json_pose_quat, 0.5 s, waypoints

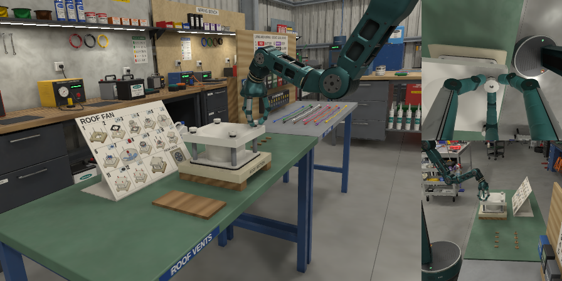R 484 -281 992, 0 0 -100, -70 72 0, 28, tips 0 -22 153, 19 11 152, -20 12 153. Base. Camera 382 878 1233, 22 -94 -26, -97 -21 -6
{"arm": {"position": [0.484, -0.281, 0.992], "rotation": [0.000, 0.376, -0.927, 0.002], "gripper": 0.028, "thumb": [0.000, -0.022, 0.153], "index": [0.019, 0.011, 0.152], "middle": [-0.020, 0.012, 0.153]}, "base": [0.000, 0.000, 0.000]}

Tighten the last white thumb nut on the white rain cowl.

{"arm": {"position": [0.485, -0.280, 0.991], "rotation": [-0.002, -0.106, -0.994, 0.000], "gripper": 0.009, "thumb": [0.000, 0.001, 0.142], "index": [-0.005, -0.004, 0.138], "middle": [0.006, -0.004, 0.137]}, "base": [0.000, 0.000, 0.001]}
